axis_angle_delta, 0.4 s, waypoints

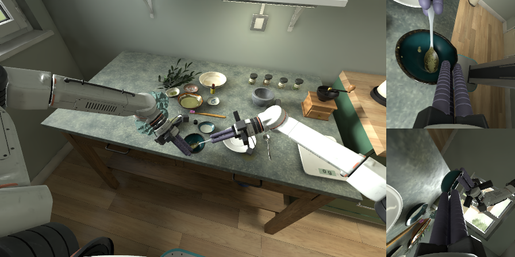R 571 55 78, -32 86 -39, -94 -23 26, 8. L 503 143 49, -16 -71 -68, -78 -33 53, 10. Camera 132 21 645, 63 17 -76, 26 -96 0

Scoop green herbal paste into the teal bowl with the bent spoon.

right position: 0.0 0.0 0.0; rotation: 0.79 -0.10 -0.60 0.3; gripper: 0.0
left position: 0.0 0.0 0.0; rotation: -0.42 -0.56 0.72 0.1; gripper: 0.0
